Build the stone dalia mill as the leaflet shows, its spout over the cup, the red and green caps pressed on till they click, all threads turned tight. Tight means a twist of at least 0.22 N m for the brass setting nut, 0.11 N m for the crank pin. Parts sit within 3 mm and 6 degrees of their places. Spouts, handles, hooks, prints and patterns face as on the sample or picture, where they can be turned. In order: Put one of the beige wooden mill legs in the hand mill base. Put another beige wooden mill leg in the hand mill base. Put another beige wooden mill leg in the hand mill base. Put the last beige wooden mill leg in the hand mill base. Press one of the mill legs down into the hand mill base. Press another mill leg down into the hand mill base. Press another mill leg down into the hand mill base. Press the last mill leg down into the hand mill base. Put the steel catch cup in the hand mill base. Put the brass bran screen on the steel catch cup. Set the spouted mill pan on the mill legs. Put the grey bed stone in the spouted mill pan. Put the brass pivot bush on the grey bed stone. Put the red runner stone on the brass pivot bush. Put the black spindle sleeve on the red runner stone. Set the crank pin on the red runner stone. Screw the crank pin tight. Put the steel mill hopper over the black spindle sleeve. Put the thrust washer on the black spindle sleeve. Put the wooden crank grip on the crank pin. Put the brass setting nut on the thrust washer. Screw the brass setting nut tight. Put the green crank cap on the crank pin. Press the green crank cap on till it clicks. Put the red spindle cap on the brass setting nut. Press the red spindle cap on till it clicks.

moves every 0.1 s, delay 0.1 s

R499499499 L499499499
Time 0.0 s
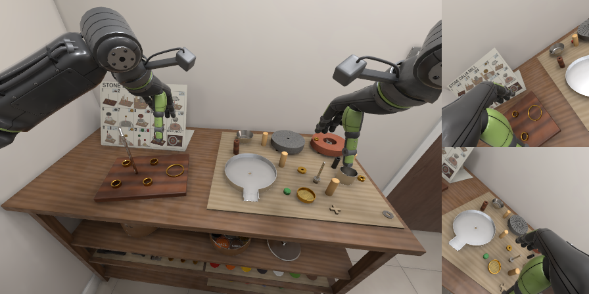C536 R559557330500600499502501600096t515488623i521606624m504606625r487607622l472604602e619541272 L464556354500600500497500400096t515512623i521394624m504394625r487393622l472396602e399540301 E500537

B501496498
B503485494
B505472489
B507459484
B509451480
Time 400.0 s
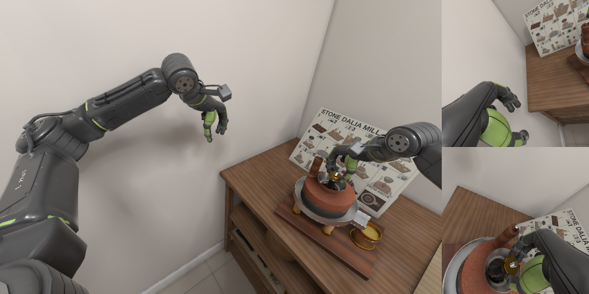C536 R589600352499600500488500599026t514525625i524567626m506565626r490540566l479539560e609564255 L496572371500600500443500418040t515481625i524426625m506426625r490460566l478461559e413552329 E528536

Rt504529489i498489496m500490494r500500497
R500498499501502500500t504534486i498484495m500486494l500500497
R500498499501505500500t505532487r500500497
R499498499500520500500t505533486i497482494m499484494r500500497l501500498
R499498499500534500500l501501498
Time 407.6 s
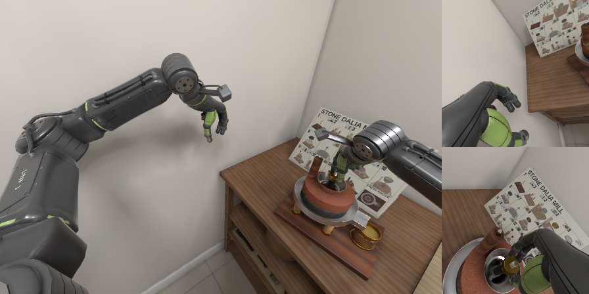C536 R589601352499600500551500586021t506530623i525566625m507565624r490543556l478541551e606564259 L496573371500600500443500418040t515481625i524426625m506426625r490460566l478461559e413552329 E528536

R499496498t500497500i501504500m500504500
R499494498t503490500i500509500m500509500r500499502l500500502
R500490498t506483500i499514500m500515500r500498504
R506485495t507487500i499509500m500512500r501497505l501498505
R517481488t505494501i499504500m500505500r500499506l500499503
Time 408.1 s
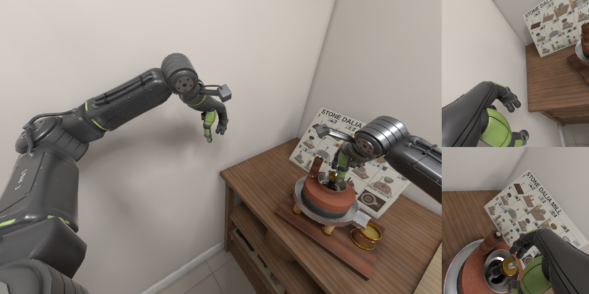C536 R590596351499600500552500586051t511514624i525580625m507580625r490541559l478541554e606562259 L496573371500600500443500418040t515481625i524426625m506426625r490460566l478461559e414552329 E528536

R518485479t503500501m500499500l501497504
R506498470r500500504l501499503
R495508469t502501500
R492509478r500500502
R493505489l500500501e504501494
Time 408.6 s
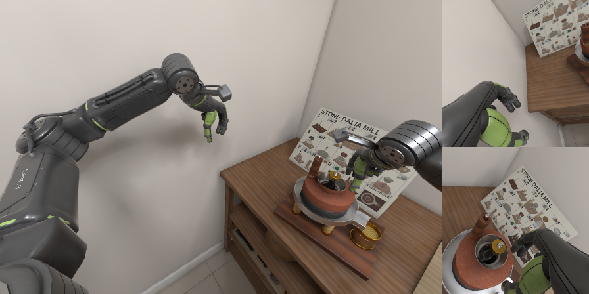C535 R592595340499600501552500586050t514514624i524580625m506579625r490540565l479539558e612563251 L496572371500600500443500418040t515481625i524426625m506426625r490460566l478461559e413552330 E528536

R496503496l500500501
hold
hold
hold
hold
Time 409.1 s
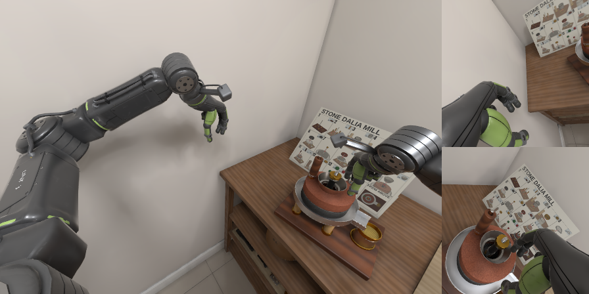C536 R591596338499600500552500586050t515514624i524580625m506579625r490540566l479539559e613563250 L496572371500600500443500418040t515481625i524426625m506426625r490460566l478461559e414552329 E528536

hold
R500498499
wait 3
B499498497
B497492488
B495482473
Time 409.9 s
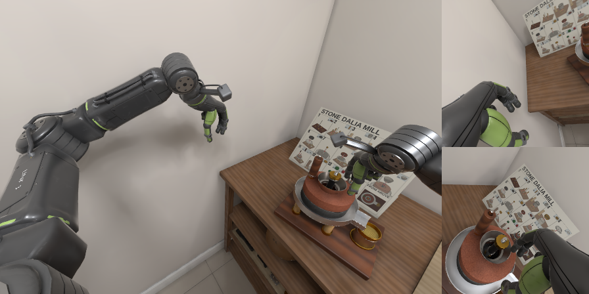C536 R591596338499600500552500586050t515514624i524580625m506579625r490540566l479539559e614563249 L496572371500600500443500418040t515481625i524426625m506426625r490460566l478461559e414552329 E528536

B491471458
B488463446
B485456436
B483452430
B482450427
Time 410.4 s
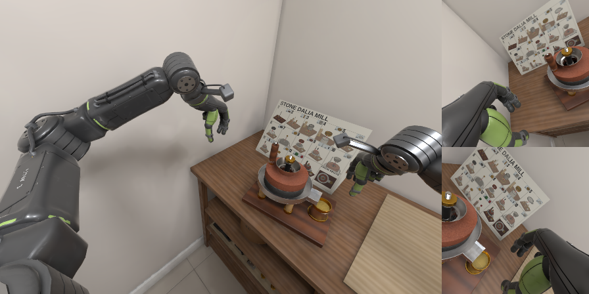C536 R591596338499600500552500586050t515514624i524580625m506579625r490541566l479539559e617563243 L496572370500600500443500418040t515481625i524426625m506426625r490460566l478461559e419552329 E528536

B483452429
B483454431
B485459439
B488465447
B491474460
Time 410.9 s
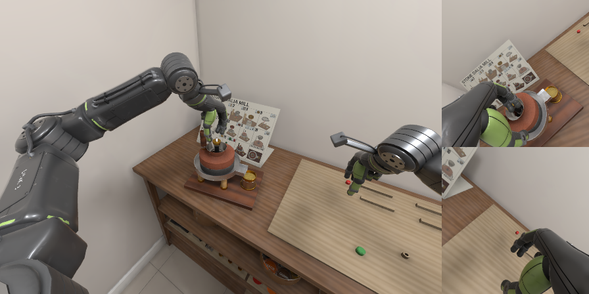C535 R590596339499600500552500586050t515514624i524580625m506579625r490541566l479539559e614563247 L495572371499600500443500418040t515481625i524426625m506426625r490460566l478461559e416552330 E528536

B494483475
B498493490
hold
hold
hold
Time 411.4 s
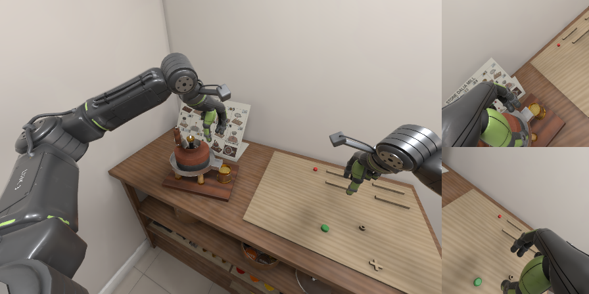C535 R590596339499600500552500586050t515514624i524580625m506579625r490541566l479539559e613563251 L495572371500600500443500418040t515481625i524426625m506426625r490460566l478461559e413552330 E528536

hold
hold
hold
hold
hold
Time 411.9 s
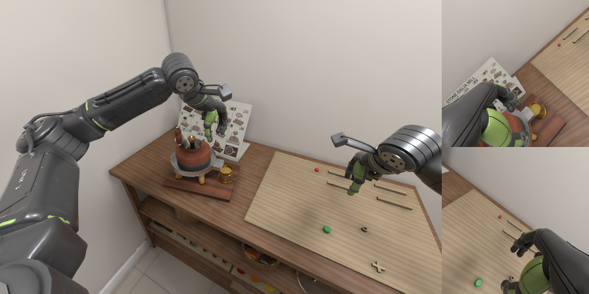C535 R591596338499600500552500586050t515514624i524580625m506579625r490541566l479539559e613563250 L496572371500600500443500418040t515481625i524426625m506426625r490460566l478461559e413552330 E528536

hold
Rt500497501i499504501m499495499
Rt500489501i497512501m499483489
Rt500480500i495517500m499470471
Rt500478498i494520498m500470458 L501498498
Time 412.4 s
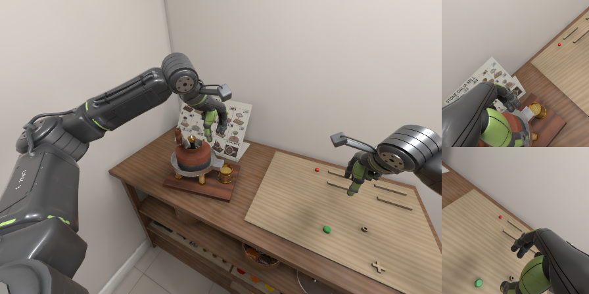C536 R591596339499600500552500586053t515511625i523584626m506573622r490541566l479539559e613563250 L496572371500600500443500418040t515481625i524426625m506426625r490460566l478461559e414552329 E528536

Rt500484498i494515498m501484464
Rm501494478
Rt500497499
Rm500499496
R501500498t500505501i499495501
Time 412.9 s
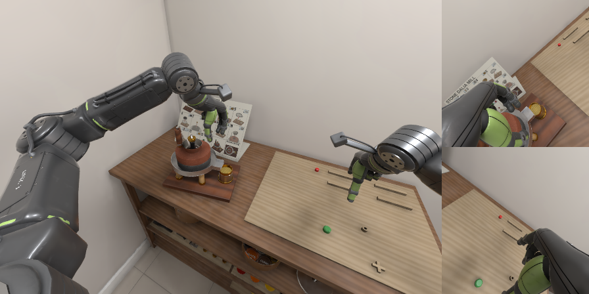C535 R591596339499600500552500586070t515488623i516604624m506544576r490541566l479539559e613563250 L496572371500600500443500418040t515481625i524426625m506426625r490460566l478461559e414552329 E528536

R501505498t500517501i499488501
R500513498i500488500
R500526497t500513500i500492499
R501537496500501500500i500491499
R501545496t500506500i500494500
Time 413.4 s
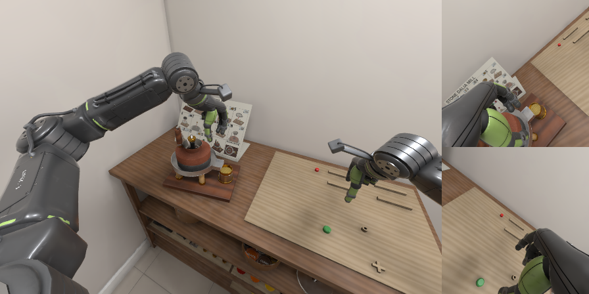C535 R591602338499600500552500586047t515505624i515590625m506543574r490541566l479539559e614566249 L496572371500600500443500418040t515481625i524426625m506426625r490460566l478461559e414552329 E528536

R500550496500501500500t500505500i500494500
R500552496t500507500i500496500e497522496
R500551496500501500500t501515499i501487499m500500498r500500498l500501498e496521496
R501547496t500504500i500495500m501500500r500499500l500501500e495520497
R500542496501501500500t500497500i500502500m500500501r500500501l500500501
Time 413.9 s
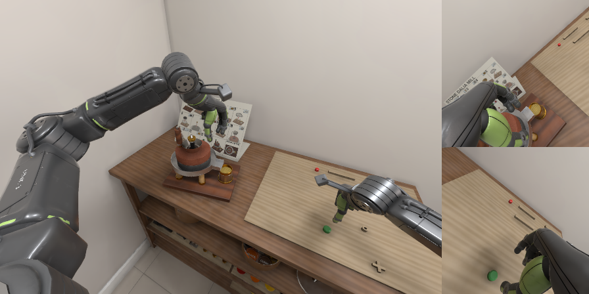C535 R591628337499600500553501585032t515515624i515580625m506543574r490541565l479539559e612578246 L496572371500600500443500418040t515481625i524426625m506426625r490460566l478461559e414552329 E528536

R500530497
R500518498i500505500
R501507499
R500501499
hold
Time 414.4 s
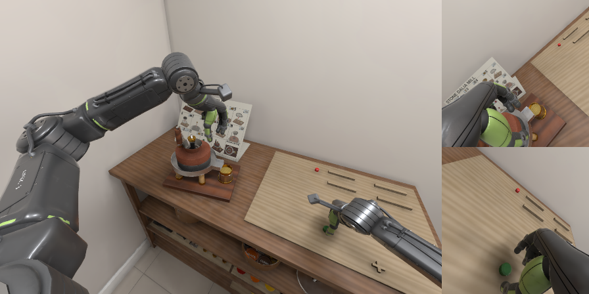C535 R591643336499600500554500584036t515512624i515582625m506543575r490540566l478539560e610585245 L496572371500600500443500418040t515481625i524426625m506426625r490460566l478461559e414552329 E528536

hold
R501504498t500507500i500494500
R501510497499500500500t500513500i500488500
R500513497i500488500
R500511499t500510500i500489500
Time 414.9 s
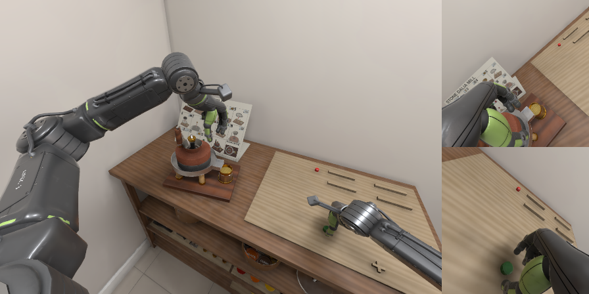C535 R591647336499600499554501584024t515520624i515574625m506543575r490540566l479539560e610587245 L496572371500600500443500418040t515481625i524426625m506426625r490460566l478461559e414552330 E528536

R500507499t500509500i500490500
R500503499t500502499i500496499m500500499r500500499l500500499
Rt501514496i502485496m500500497r500500497l500500498
Rt500504499i500495499m500500499r500500499l501500500
Rt501517495i502483495m500500498r500500498l501500499
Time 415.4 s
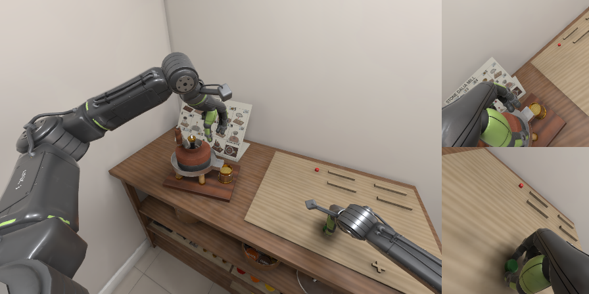C535 R591650336499600499554501584009t515529623i516564624m506544573r490540565l478539559e609588245 L496572371500600500443500418040t515481625i524426625m506426625r490460566l478461559e414552330 E528536

Rt503529489i504472488m500500497r500500497l501500497
Rt504534486i506468485l501500497
Rm500500497r500500497
R500498499t506533486m500500497r500500497l500500498
R500494499t508531487i504471486m500500497l500500498
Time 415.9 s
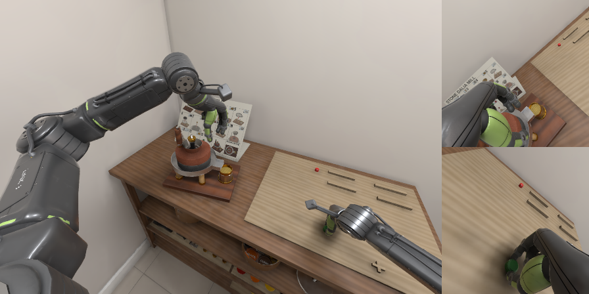C535 R591649336499600499554501584007t512530624i517562625m506544569r490540561l479539556e609588245 L496572371500600500443500418040t515481625i524426625m506426625r490460566l478461559e414552330 E528536

R500487499t508529488i504474488m500500497r500500497l500500498
R499476499t508526490i504477490m500500497r500501497l500501498
R496465500t506523492i502479492m500500497l500501498e505484504
R491458501t506521493e503480508
R486455502t509528488i496472486m500501498r499501499l500501499e500481511
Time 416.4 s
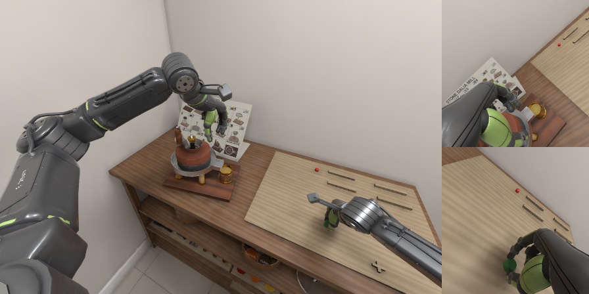C535 R590640336499600500554501584005t512532623i525561625m506544565r490541558l479540553e611584245 L496572371500600500443500418040t515481625i524426625m506426625r490460566l478461559e414552329 E528536

R482453503t508528488i504473488l500501499e498481513
R481454503t504524491i504478491r500501499e496481515
R481453503t501521493i503480493r500501499l500501499e495480515
R482454502t501520493i502480492e493481516
R482453502t501519493i503482493r500501499e492480516
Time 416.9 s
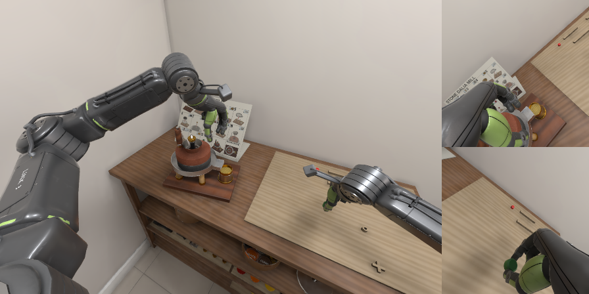C536 R580614338499600500554501584008t518530624i515563625m506545563r490542556l478541551e609571254 L496572371500600500443500418040t515481625i524426625m506426625r490460566l478461559e414552329 E528536

R482454503t501518494i503483494e491478516
R484458503t500517494e490477516
R486464502t500520493i503479492
R490474500t501522493i504478492
R495483499t501522492
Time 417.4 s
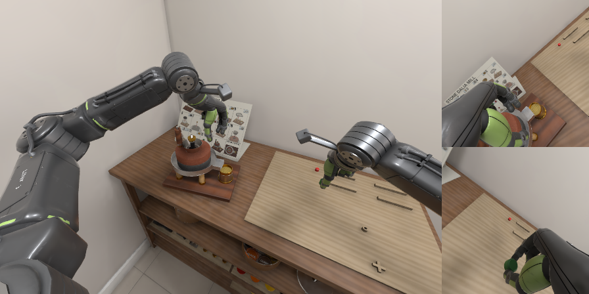C536 R572593340500600499554501584008t518530624i515563625m506545563r490543556l478542551e606562260 L496572371500600500443500418040t515481625i524426625m506426625r490460566l478461559e414552329 E528536

R498492499
hold
hold
hold
hold
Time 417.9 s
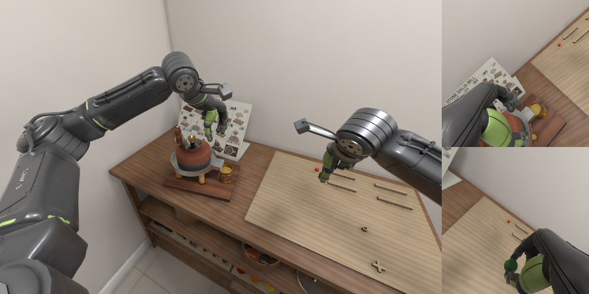C536 R571589340499600499554501584008t516531624i517563625m506545563r490543556l478542551e605560261 L496572371500600500443500418040t515481625i524426625m506426625r490460566l478461559e414552329 E528536

hold
B505504508
B514512521
R500500502500501500500 B524520536
B532528549
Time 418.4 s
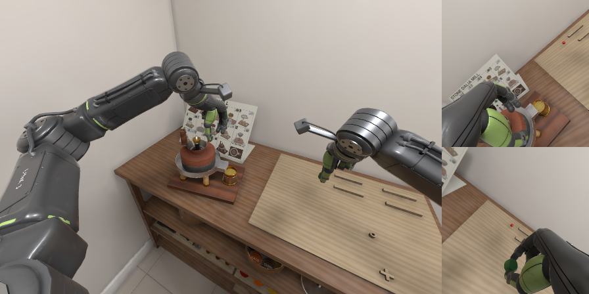C535 R571589342499600500554500584008t516531624i517563625m506545563r490543556l478542551e604560264 L496571372499600501443500418040t515481625i524426625m506426625r490460566l478461559e413552333 E528536

R496501505 B539535560
B543539568
B545541572
B546543574
Rt504521493i502478491 B545541571
